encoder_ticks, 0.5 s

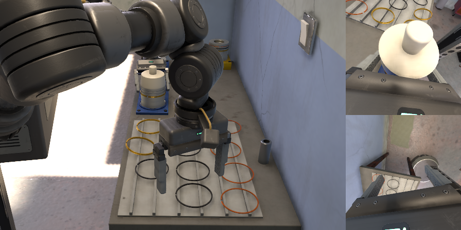R joints 149 51 -137 120 -77 31 -138, 417 -403 271, 0 0 -100, -97 -26 0, 110. L joints 101 68 -128 85 -44 54 -155, 465 427 75, -3 -76 -65, -100 3 0, 110. Torso joints 689. Base. Camera 270 -943 700, 18 86 -47, 98 -19 2
3748,2633,491,3414,1170,2396,481,110,3202,2824,593,3010,1542,2660,287,110,689,0,0,2048

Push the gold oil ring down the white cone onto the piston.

3750,2634,491,3415,1169,2396,480,110,3292,2844,604,3054,1459,2655,299,110,689,0,0,2048
